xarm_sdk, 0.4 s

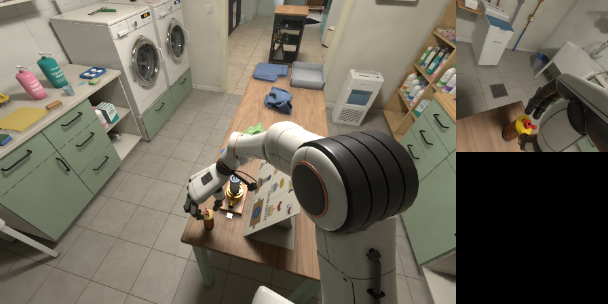R 318 446 117, 0 1 -100, -78 62 0, 40, tips 22 36 177, 33 96 178, 9 98 178, -14 57 94, -30 55 85. Camera 12 197 817, 62 33 -71, 47 -88 0
arm.set_servo_cartesian([317.8, 446.5, 116.9, 179.8, 0.3, -128.5])
arm.set_gripper_position(248)
arm.move_thumb(21.6, 35.9, 177.0)
arm.move_index(33.4, 95.9, 178.3)
arm.move_middle(8.8, 98.2, 177.9)
arm.move_ring(-14.0, 56.9, 94.0)
arm.move_little(-30.0, 55.1, 84.9)

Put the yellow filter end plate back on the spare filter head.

arm.set_servo_cartesian([317.8, 446.4, 117.0, 179.7, 0.3, -128.5])
arm.set_gripper_position(153)
arm.move_thumb(21.7, 43.9, 177.0)
arm.move_index(33.4, 86.2, 178.4)
arm.move_middle(8.8, 90.1, 177.9)
arm.move_ring(-14.0, 56.9, 94.2)
arm.move_little(-29.5, 55.1, 84.9)
